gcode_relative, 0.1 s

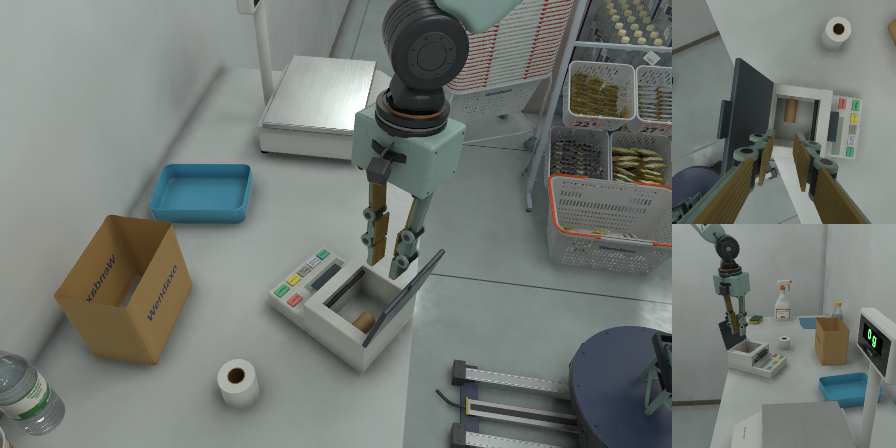R 808 299 184, 5 9 -99, 86 -52 -1, 31. Camera 791 826 798, 13 -68 -72, -99 -17 -1

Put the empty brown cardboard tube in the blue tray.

G91 G1 X8.1 Y5.8 Z-9.7 A0.4 B3.4 C0.1 S30.6
